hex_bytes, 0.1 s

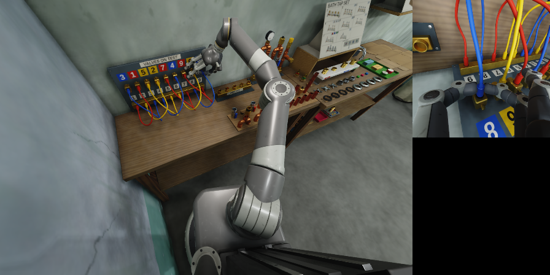R -29 518 811, -49 87 11, -82 -41 -39, 8, tips 0 -18 157, 30 94 176, 0 13 159, -30 94 176. Base. Camera 692, 0 83 56, 100 0 0

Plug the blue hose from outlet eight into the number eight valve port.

7EB7FA806800800800FFF800800800800800800800800800800800800800800800
